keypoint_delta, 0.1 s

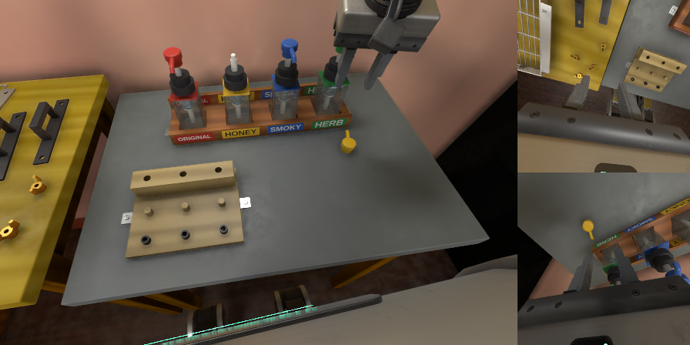R 160 240 348, 2 99 16, -99 0 12, 37. L -356 139 173, 0 100 0, 97 0 22, 45. Base. Head -11 56. Camera 1211, 0 83 56, 100 0 0

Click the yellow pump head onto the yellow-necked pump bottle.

R523549489503498507503498508 L500500500500501500500501500 B500500500
